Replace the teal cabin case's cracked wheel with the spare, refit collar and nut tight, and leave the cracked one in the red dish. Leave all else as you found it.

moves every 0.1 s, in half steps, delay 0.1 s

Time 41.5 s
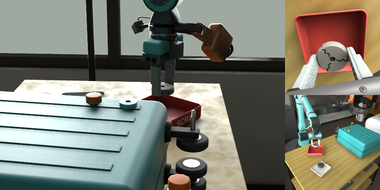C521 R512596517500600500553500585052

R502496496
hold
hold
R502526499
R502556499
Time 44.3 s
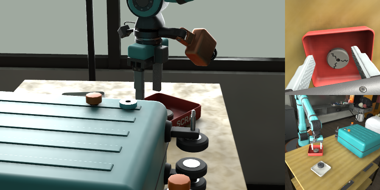C521 R498599523501600500554500584067

R387498555501502502500
R389502554
R395508549501502502500
R407516544
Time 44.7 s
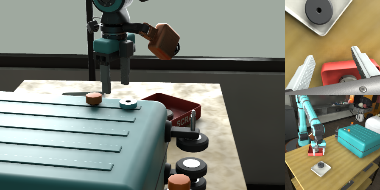C521 R476599534501600500555499584067

R432520531500502503500
R459522519
R482514507
R496506501500502500500
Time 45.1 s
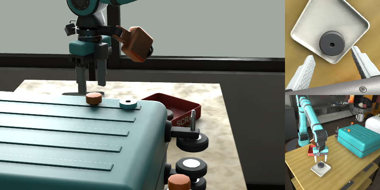C521 R467603538500600500556500583067

hold
hold
R502496499
R500500500501500502493
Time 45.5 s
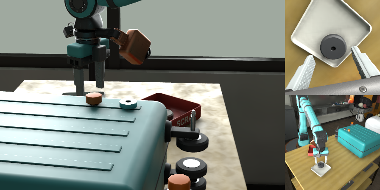C521 R466603539500600500556500583067

R498514504501506502500
R496532508500510500500
R498540507500510500500
R501536504
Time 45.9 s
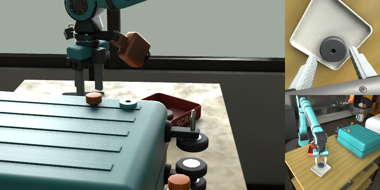C521 R465608540500600500560500580060

R503522500
R502512499
R502504499
hold
